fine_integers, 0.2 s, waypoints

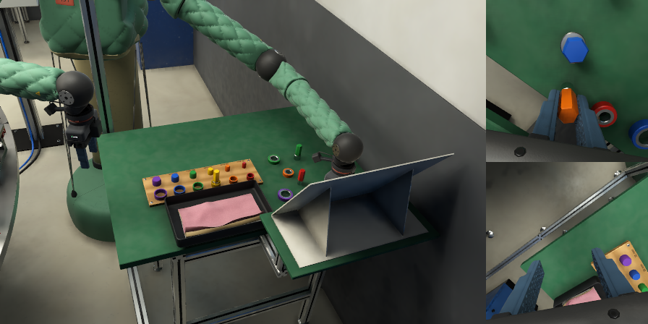R 776 136 1012, 0 0 -100, -99 12 0, 59. L 746 870 820, 0 0 -100, -68 73 0, 20. Base. Camera 1693 437 1771, -76 10 -64, 7 99 7
77589,13605,101162,-20851,23450,32,5933,74578,86961,82048,11569,-29204,-50,1985,0,0,0

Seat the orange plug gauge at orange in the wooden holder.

77608,13617,101149,-20851,23450,27,5933,74603,86977,83079,11577,-29218,-48,1044,3,-4,-5
